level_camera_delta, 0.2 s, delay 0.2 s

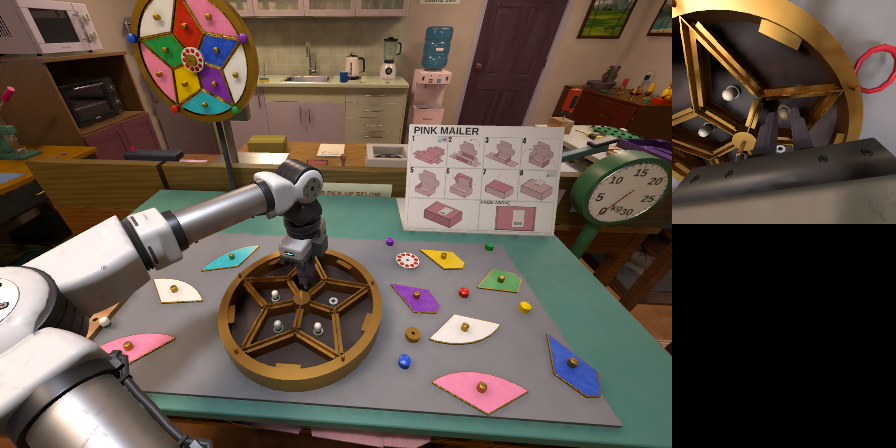R -63 434 427, 0 100 0, 38 0 93, 19. Base. Head 4 35. Camera 1340, 0 57 82, 100 0 0

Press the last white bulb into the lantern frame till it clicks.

R451451488500500500500 B500500500
